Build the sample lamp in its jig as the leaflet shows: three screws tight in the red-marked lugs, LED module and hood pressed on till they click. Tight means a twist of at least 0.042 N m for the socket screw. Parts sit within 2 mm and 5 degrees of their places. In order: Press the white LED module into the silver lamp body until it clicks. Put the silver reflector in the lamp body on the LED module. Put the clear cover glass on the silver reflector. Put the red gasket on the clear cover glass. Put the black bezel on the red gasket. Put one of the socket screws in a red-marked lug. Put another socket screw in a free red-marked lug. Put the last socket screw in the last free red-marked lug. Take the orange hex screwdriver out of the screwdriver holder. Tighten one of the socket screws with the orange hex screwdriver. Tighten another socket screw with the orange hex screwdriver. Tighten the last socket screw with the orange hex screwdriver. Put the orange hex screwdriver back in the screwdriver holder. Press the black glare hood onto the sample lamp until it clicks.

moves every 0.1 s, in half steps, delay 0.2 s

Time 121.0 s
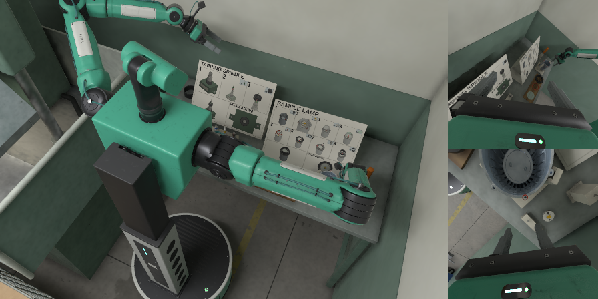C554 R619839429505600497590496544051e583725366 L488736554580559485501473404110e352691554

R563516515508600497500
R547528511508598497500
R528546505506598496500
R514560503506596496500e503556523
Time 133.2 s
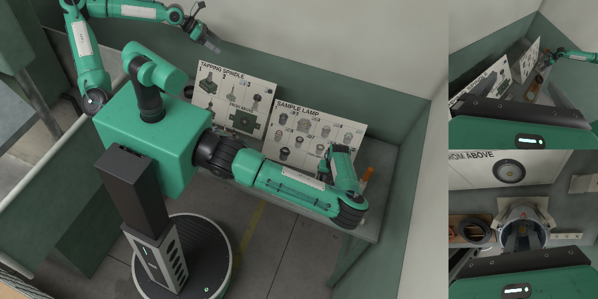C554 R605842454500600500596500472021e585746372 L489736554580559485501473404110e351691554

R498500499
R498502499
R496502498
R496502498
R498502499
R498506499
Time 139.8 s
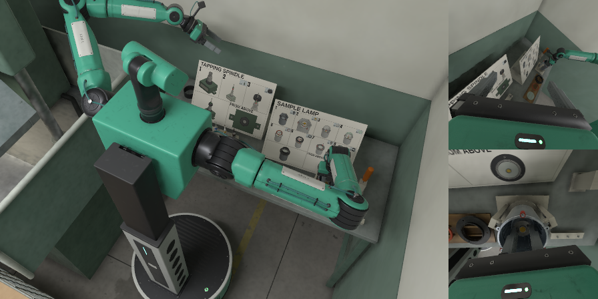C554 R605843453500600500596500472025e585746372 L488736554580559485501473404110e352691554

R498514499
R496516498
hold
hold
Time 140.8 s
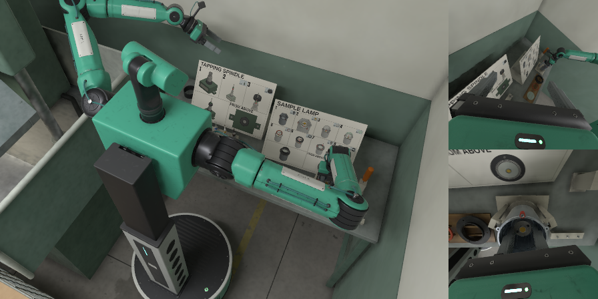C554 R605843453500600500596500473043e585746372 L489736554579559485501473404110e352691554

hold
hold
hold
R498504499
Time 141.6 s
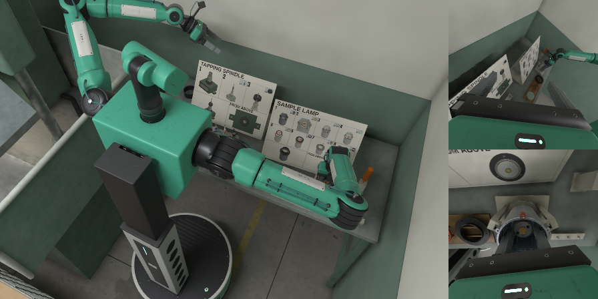C554 R605844453500600499596500473043e585747372 L488736554580559485501473404110e351691554

R496498498502500501490
R498498499500500500490
R498498499500500500490
R498498499500500500490
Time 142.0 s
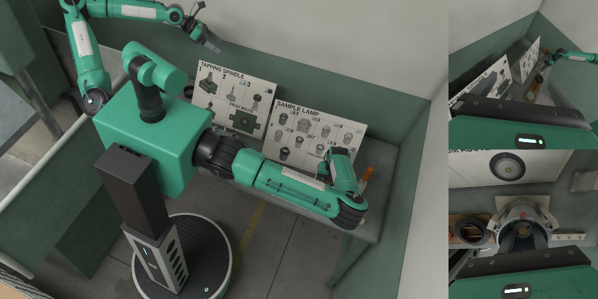C554 R605844453500600500596500472037e585747372 L489736554580559485501473404110e351691554

R498498499501500498490
hold
R498498499500500500500
hold
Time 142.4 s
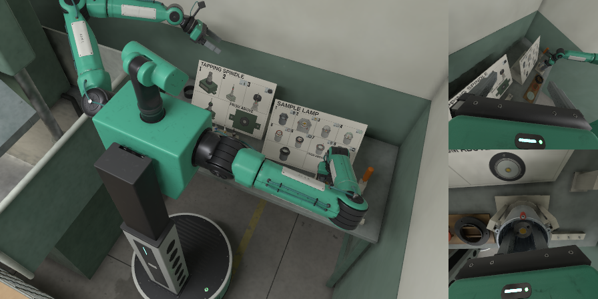C554 R605844453500600500596500473037e585747372 L488736554580559485501473404110e351691554

hold
R498496499
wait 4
R496494498500500500514
R496494498500500500506
hold
hold
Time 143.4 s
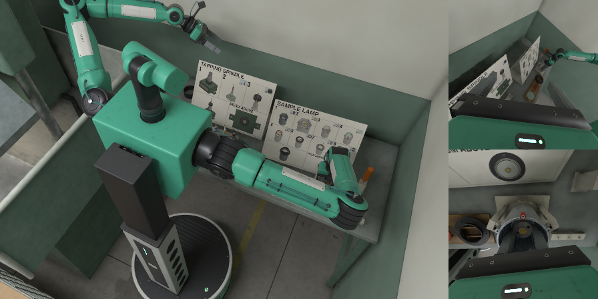C554 R605844453500600500596500473045e585747372 L489736554580559485501473404110e351691554

R498498499
hold
R498484499
R498460499
R493440501501500498504
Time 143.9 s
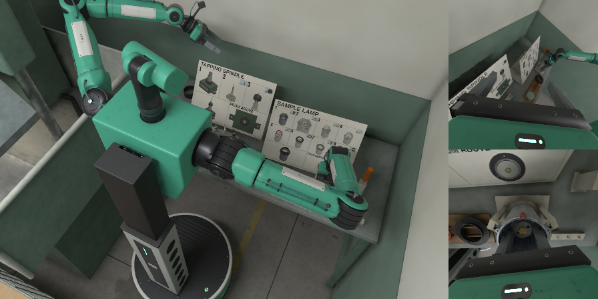C554 R605844453500600500596500473043e585747372 L488736554580559485501473404110e351691554

R486434507
R471440523502498501512
R449454546504496500500
R428466564507496499513
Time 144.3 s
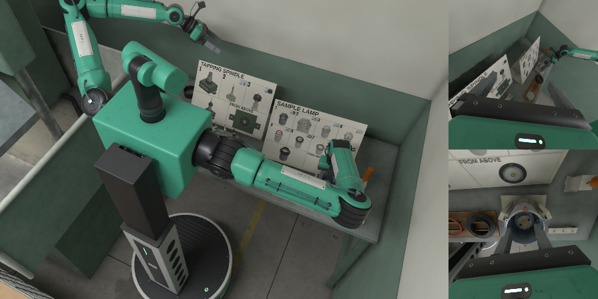C554 R603832454501600500596499473056e585740370 L488736554580559485501473404110e351691554

R419478571507494499500
R416486573507494499512
R413492575509494499500
R412494576509494499504
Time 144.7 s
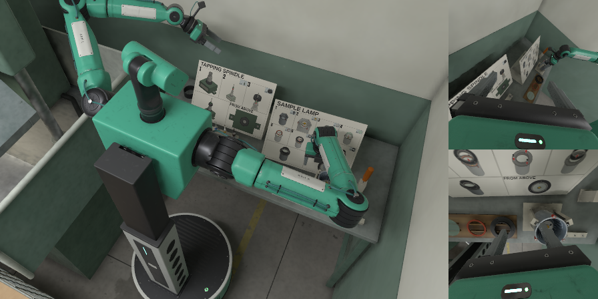C554 R588825468501600505597500477081e586747374 L488736554580559485501473404110e352691554

R413496575507494499500
R414498573507494499500
R411498574509494499500
R414496573509496499500
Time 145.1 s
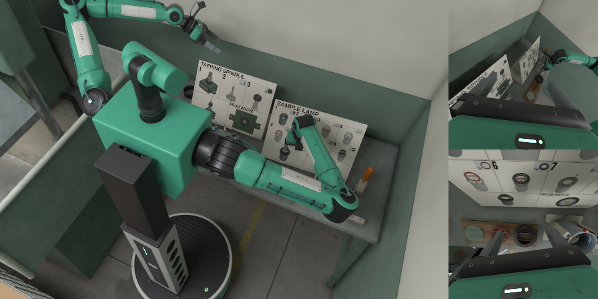C554 R570825484501599510598501481088e585764385 L488736554580559485501473404110e352691554

R415496569507496499500
R426496558506494500505
R443498544504496500500
R466498525503498499500
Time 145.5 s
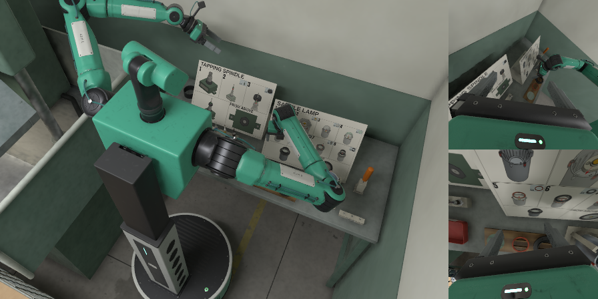C554 R552825500501599516599501485088e582779402 L488736554580559485501473404110e351691554

R485498509502498501497
R496498500502500501500
hold
hold
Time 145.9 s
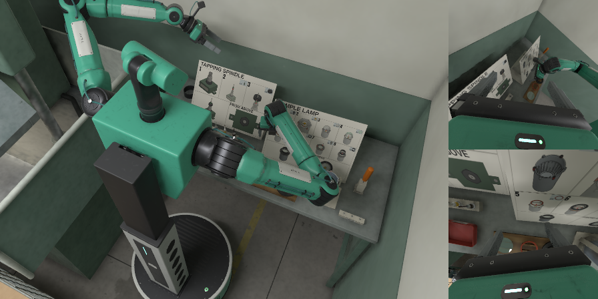C554 R546825505501599517599501487090e580784411 L488736554580559485501473404110e351691554

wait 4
R501500498
hold
hold
R499498497
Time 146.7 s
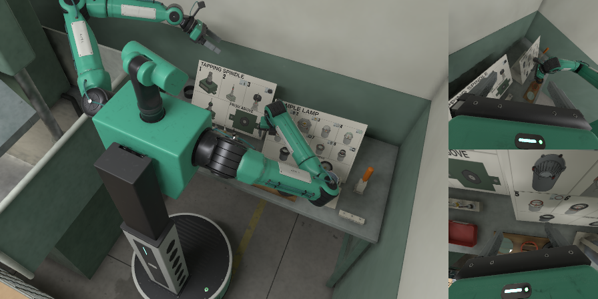C554 R546825505501598517599501486090e580784410 L488736554580559485501473404110e351691554

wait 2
B497499507
B491497520
B485495533
B479493545
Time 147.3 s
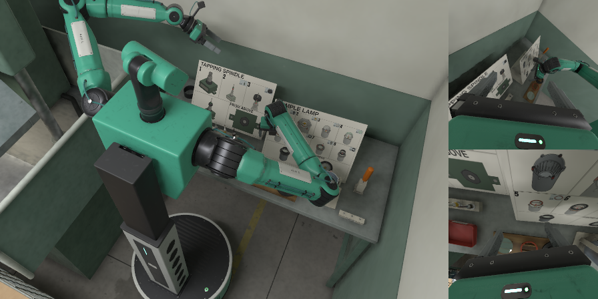C554 R546825506501598517599501487090e580784411 L488736554580559485502473404110e350691552

B474491556
B471489565
B469488570
B467488573
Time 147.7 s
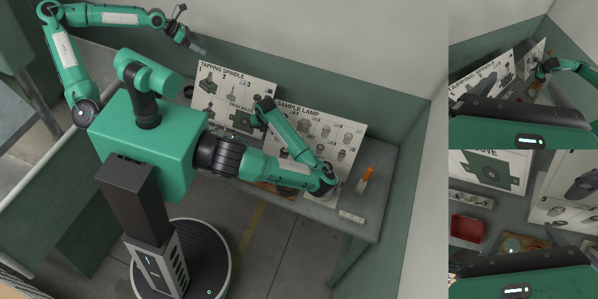C554 R532825511499598517600501500090e579784421 L468736551581559496515473405110e333690532

B467488574
B468488571
B470489566
B474491558
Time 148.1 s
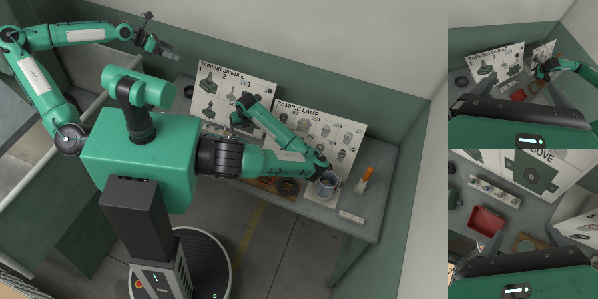C554 R510825516495598517598501522090e575784439 L439736542580559513535473410110e311691494

B479493547
B484495535
B490497522
hold
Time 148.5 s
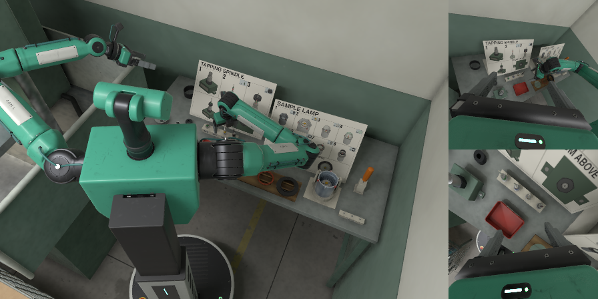C554 R491825516492598516592501539090e568784452 L417736529576558527550473418110e299691459

hold
R497500503 B500500500
R475498513502498501500
R448496526504498502500
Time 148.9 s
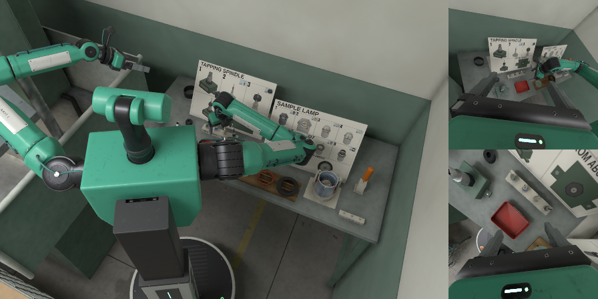C554 R487825516492598515591501542090e567784455 L412736526575559530553473420110e297691452

R425494540506498502500
R411496554506496502500
R405498558506496502500
R404496560506496500500
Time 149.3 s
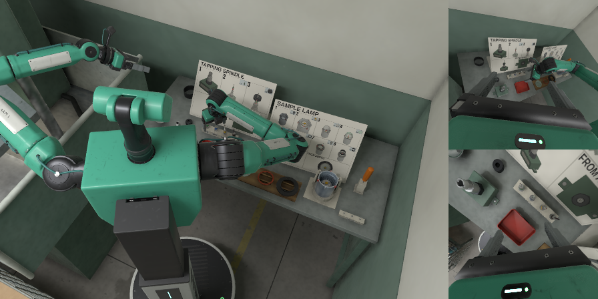C554 R477825522490598517590502543090e558789462 L412736526575559531554473420110e297691451

R405494556508496501500
R404494554507496503500
R404496556507496503500
R405498558507496503500
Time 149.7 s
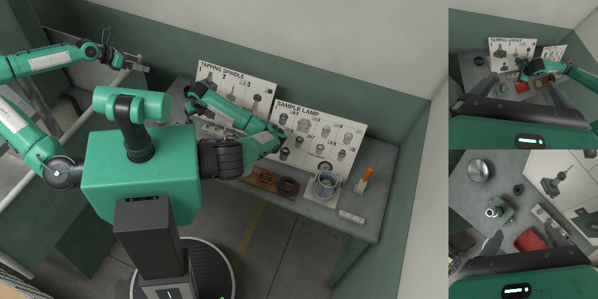C554 R456825536489597520589501546090e539792476 L412736526575559530554473420110e297691451

R407506559507496503500
R407516557507496503500
R413530555507496503500
R419544551507494503500
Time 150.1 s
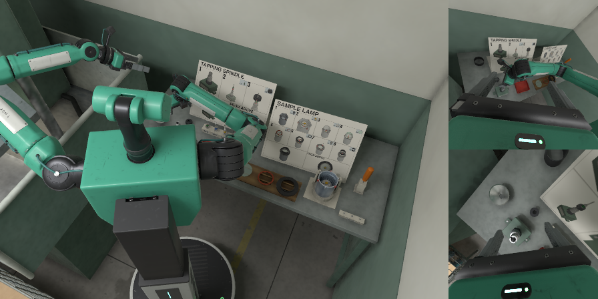C554 R435826549486596524587500549090e519791486 L412736526575559530554473420110e297691451

R425552547507496505500
R433556542507496505500
R456550527
R479542513504498502500
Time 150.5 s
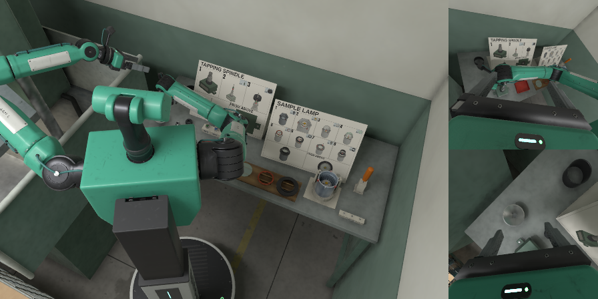C554 R417835560483595527586500552090e500790490 L412736526575559530554473420110e297690451

R497524503
hold
hold
hold
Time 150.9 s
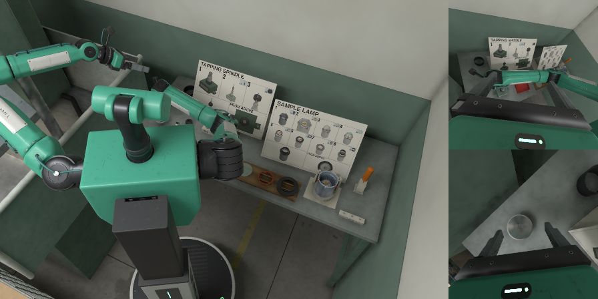C554 R410844565482594529585500553090e492791490 L412736526575558530554473420110e297690451

hold
hold
R503498499
R504498500
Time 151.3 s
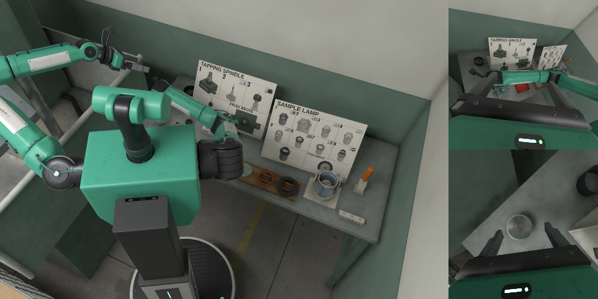C554 R410844565482594529585500553090e492791490 L412736526575558530553473420110e297691451

hold
hold
hold
R494522493
R485546489500500500503
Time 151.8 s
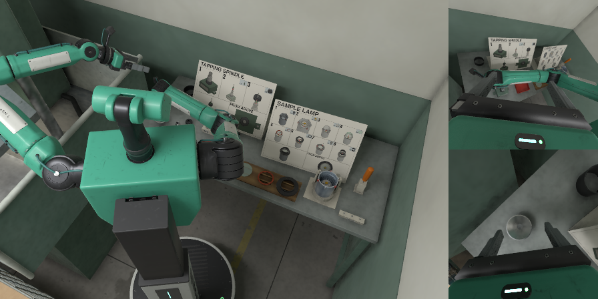C554 R410844565482594529585500553090e492791490 L412736526575559530554473420110e297691451

R482552491
R488546493502500501495
R496538494
R500530496
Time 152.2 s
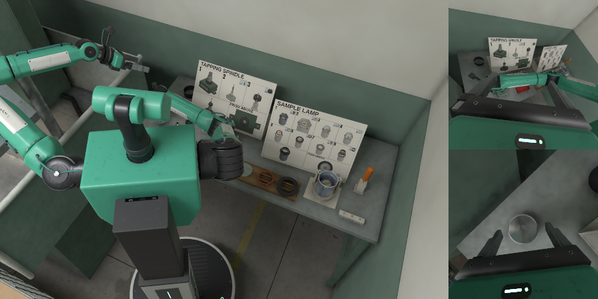C554 R407854564482594529585500553093e489793489 L412736526575559530554473420110e297691451

R501516498e483508493
hold
hold
hold
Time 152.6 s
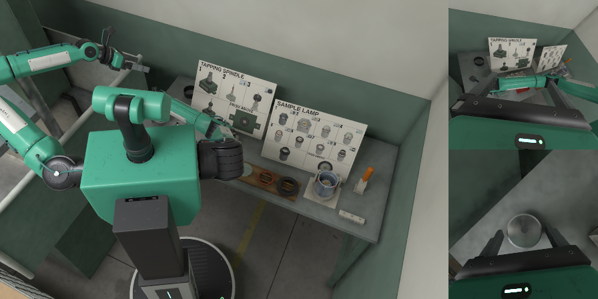C554 R406860563482594529585500553088e486795487 L412736526575559530554473420110e297691451

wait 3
R505500498
hold
R505500498
R503498497500500500460
R503498497500500500460
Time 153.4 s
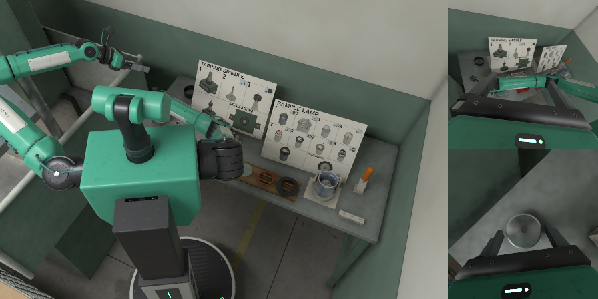C554 R407860563482594529585500553088e487796486 L412736526575558530553473420110e297691451

R503498499500500500460
R503498499500500500490
R503498499500500500490
R501498498500500500490
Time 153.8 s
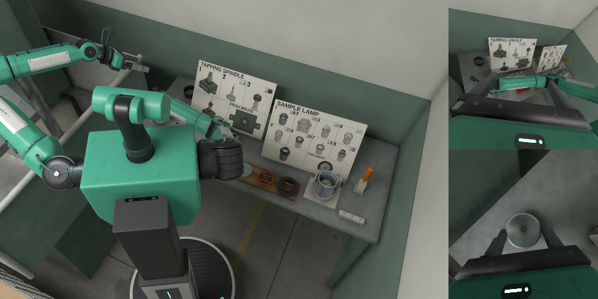C554 R407860563482594529585500553074e487796486 L412736526575558530553473420110e297691451

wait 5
R503468497500502500500
R503438497500504500500
R505412498499510502500
R510402496499520502500
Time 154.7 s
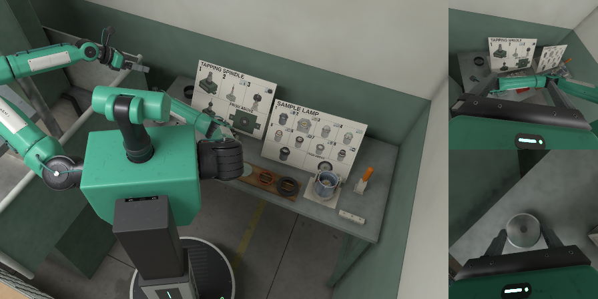C554 R407858563482594529585500552074e487795487 L412736526575558530553473420110e297691451

R527398492500528500500
R550406484500530500500
R577424476500530500500
R602444468500532500500e574512487
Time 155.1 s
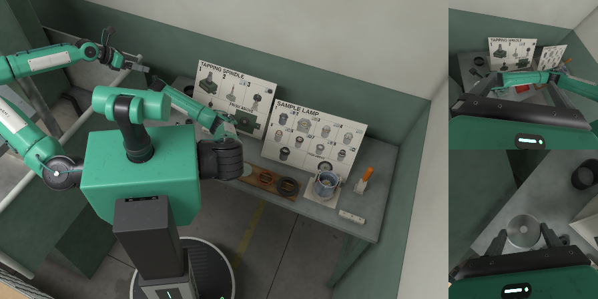C554 R410838562486594531591500541074e492791490 L412736526575558530553473420110e297691451

R612460464499530502500e587508482
R617468464499530502500e600490487
R617470462500530500500e597486484
R616474461498528499500e597482479
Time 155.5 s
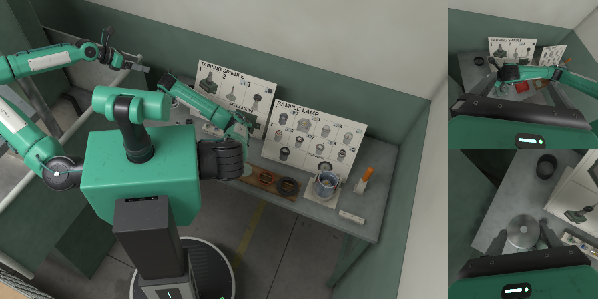C554 R429824556493594534598500519074e509792488 L412736526575558530553473420110e297691451

R619478458498528499500e601474476
R618482455497530501500
R617488451497530501500
R616492450498528499500
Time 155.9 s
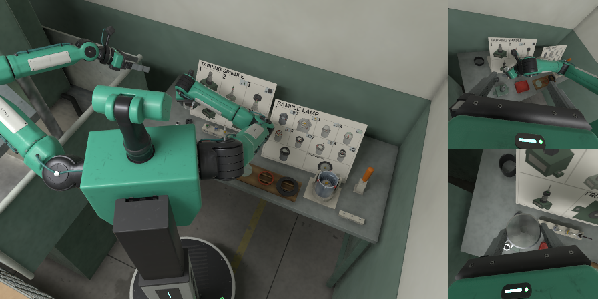C554 R454818548501594535600500498074e532788483 L412736526575558530553473420110e297691451

R616496448500528500500
R615500446500530500500
R613500445498530499500
R613500445498528499500
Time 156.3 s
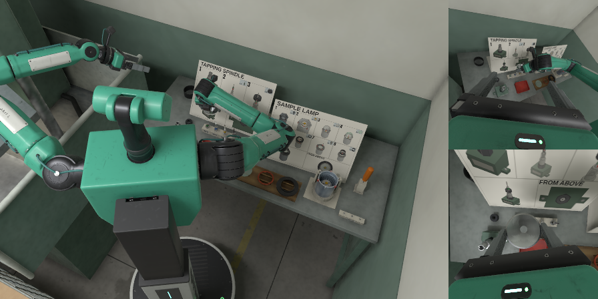C554 R479816538508594534597501476074e551786471 L412736526575559530553473420110e297691451

R612502444499528502500
R611502440499528502500
R609500439498528499500
R608498436498528499500
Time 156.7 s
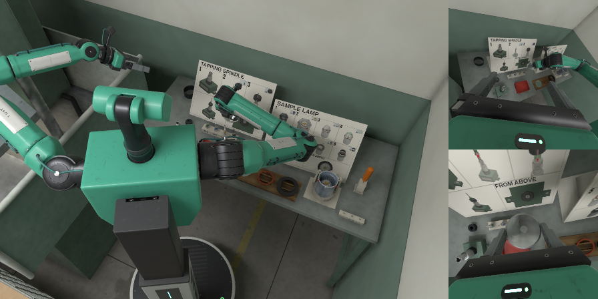C554 R504816526514594531590501456074e570780455 L412736526575559530553473420110e297691451

R606500436500528500500
R604500432500528500500
R604498432498528499500
R604498430498528499500
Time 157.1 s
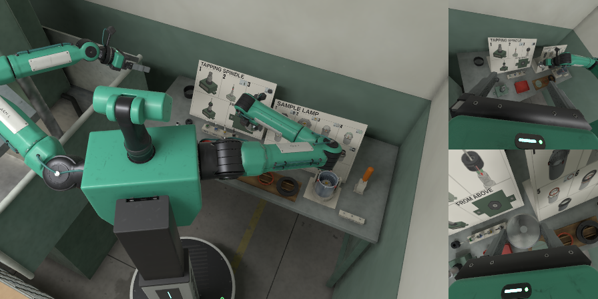C554 R528816513521594527578501438074e586764436 L412736526575559530553473420110e297691451

R602500430500528500500
R601500427499528502500e500340457
R598498424497528501500e487358462
R597498421498528499500e480382466
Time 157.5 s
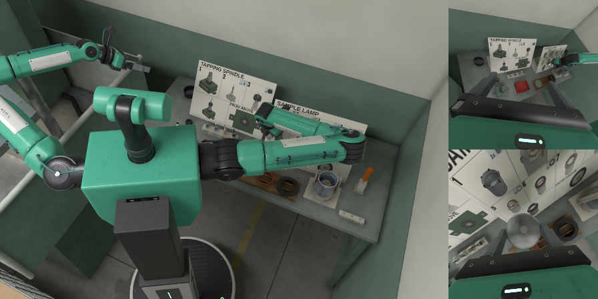C554 R551817498526594522563500422074e594730422 L412736526575559530553473420110e297691451

R594502418498528499500
R592502419500528500500
R593502417500528500500
R591502416498528499500
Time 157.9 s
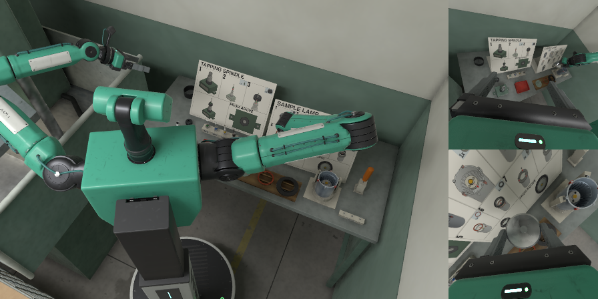C554 R572817482530594515545500411074e589702414 L412736526575559530554473420110e297691451

R591502416498528499500
R588504417500528500500
R578514426500528500500
R564526440498526499500
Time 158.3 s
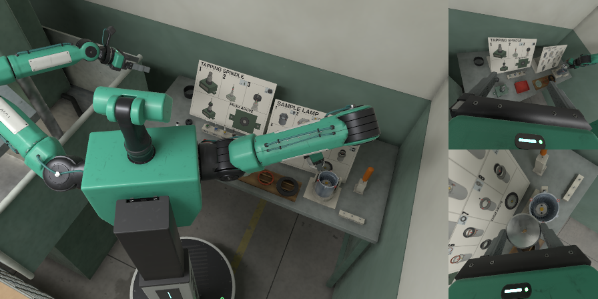C554 R593818464533594509525500403074e584690407 L412736526575559530554473420110e297691451

R537538463498516499500
R513542484500506500500e517534511
R500526496e512524513
hold
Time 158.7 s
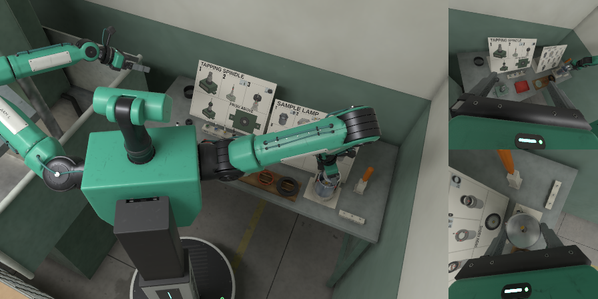C554 R607824452533594503508500400074e585690406 L412736526575559530554473420110e297691451

hold
R497496497
R499498497
hold
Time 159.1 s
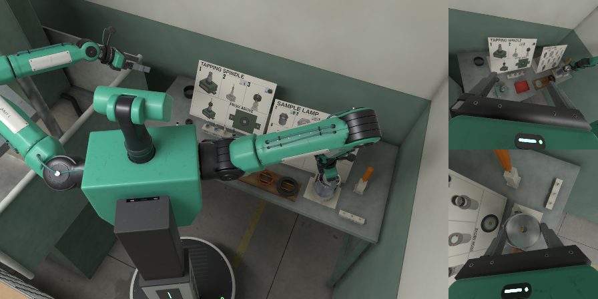C554 R607828451533594502507500400074e586693407 L412736526575559530554473420110e297691451

hold
hold
hold
hold
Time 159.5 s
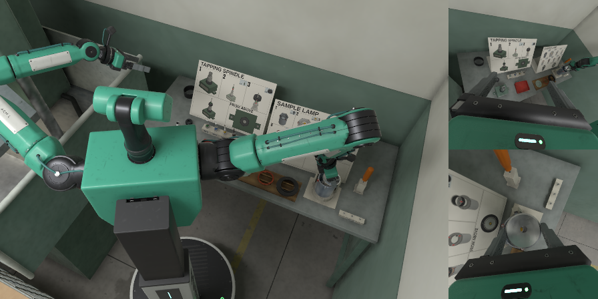C554 R607828451533594503507500400074e586693408 L412736526575559530554473420110e297691451

hold
R497496497
R494496498
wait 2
R499498497
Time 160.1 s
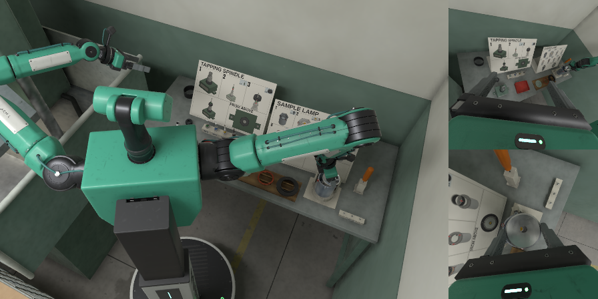C554 R607828451533594503507500400074e586693407 L412736526575559530554473420110e297691451

hold
R497502501
R495508507
R494512510
R494514510
R494510508
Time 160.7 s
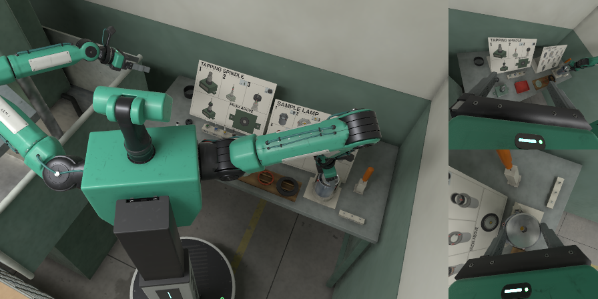C554 R606829452533594502507500400074e587694408 L412736526575559530554473420110e297691451

hold
hold
hold
hold
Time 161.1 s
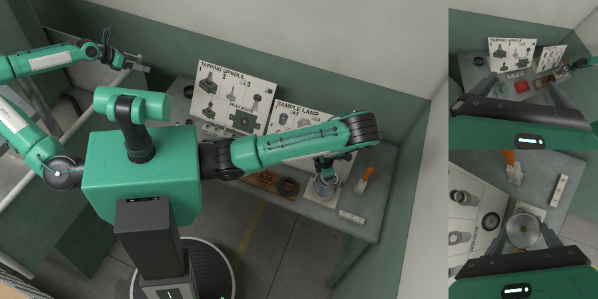C554 R606831454533594503507500400074e588697409 L412736526575559530554473420110e297691451

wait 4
R499498497
R499500497
R499504497
R499506497
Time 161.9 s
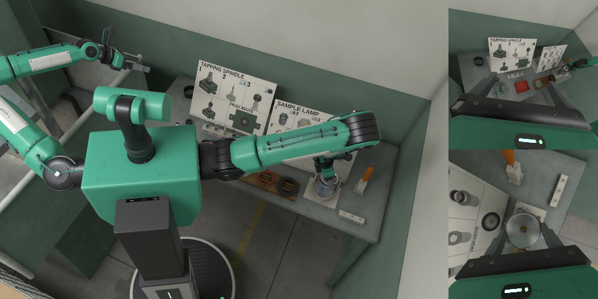C554 R606831454533594503507500400074e588697409 L412736526575559530554473420110e297691451

R499504497
R499504497
R499498497
hold
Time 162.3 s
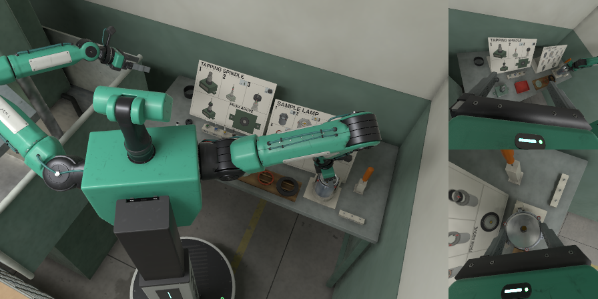C554 R606832454533594503507501400074e588698409 L412736526575559530554473420110e297691451

hold
hold
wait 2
R497498497500500500514
R497498497500500500511
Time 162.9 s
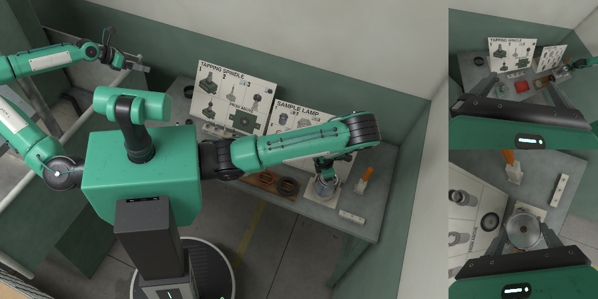C554 R606832454533594503507500400074e588698409 L412736526575559530554473420110e297691451

R498498499
hold
hold
hold
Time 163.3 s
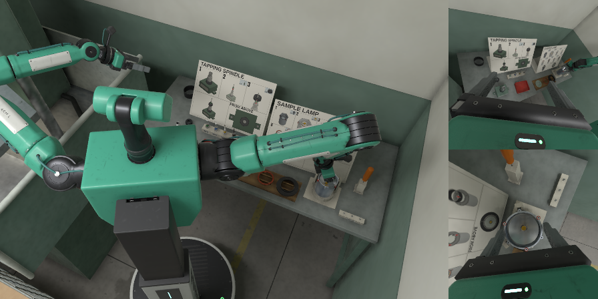C554 R606832454533594503507500400085e588698409 L412736526575559530554473420110e297691451

R492476499
R479456504500496500505
R450456516500488500500
R421466528500480500500
